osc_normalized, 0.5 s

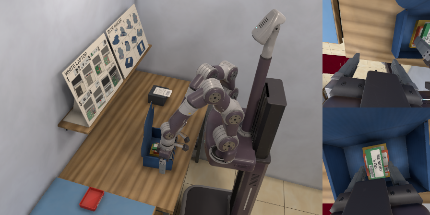R 369 79 853, 34 -1 -94, 0 -100 1, 67. L 328 275 937, 0 -1 -100, -17 -98 1, 94. Base. Camera 214 1373 2174, 11 -77 -62, -98 -17 4

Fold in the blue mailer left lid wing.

[-0.001, 0.000, 0.119, 0.000, 0.000, 0.000, -0.44, 0.000, 0.000, 0.000, 0.000, 0.000, 0.000, -1.00, 0.000, 0.000, 0.000]
